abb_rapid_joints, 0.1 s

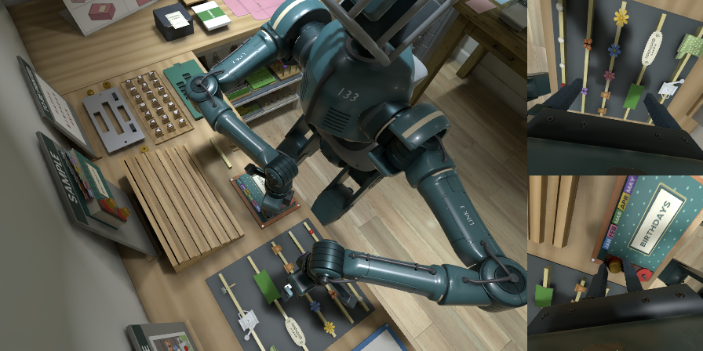R joints 75 -1 -92 100 -105 91 156, 308 97 56, 0 1 -100, -81 -59 0, 28. L joints 101 75 -107 122 89 -83 -44, 369 322 112, 0 0 -100, 100 -1 0, 110. Torso joints 369. Base. Camera 609 367 936, -33 -37 -87, -83 55 9
T_ROB_R: MoveAbsJ [74.9,-1.4,-91.7,100.2,-105.2,91.1,155.6], vmax, fine, tool0;
T_ROB_R: g_MoveTo 28.1;
T_ROB_L: MoveAbsJ [100.8,74.9,-106.9,121.6,88.9,-82.9,-44.5], vmax, fine, tool0;
T_ROB_L: g_MoveTo 110.0;
Set_torso [368.6];
Set_base [0.0,0.0,0.0];

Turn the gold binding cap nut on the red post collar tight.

T_ROB_R: MoveAbsJ [75.3,-1.4,-92.0,100.2,-104.9,90.7,151.2], vmax, fine, tool0;
T_ROB_R: g_MoveTo 36.1;
Set_base [0.0,0.2,0.0];
